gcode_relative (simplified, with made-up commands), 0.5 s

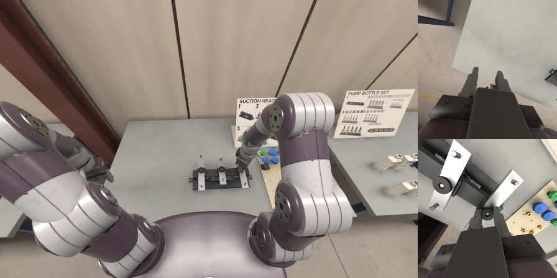R 362 -185 123, 0 0 -100, 74 -68 0, 29. L 296 414 189, 0 0 -100, 30 -96 0, 40. Base. Camera 16 -3 783, 63 -3 -78, -5 -100 0

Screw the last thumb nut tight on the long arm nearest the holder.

T1 G91 G1 X-0.1 Y0.1 Z-0.2 A-0.2 B0.1 C-60.0 S15.8
T2 G91 G1 X-0.3 Y0.4 Z0.0
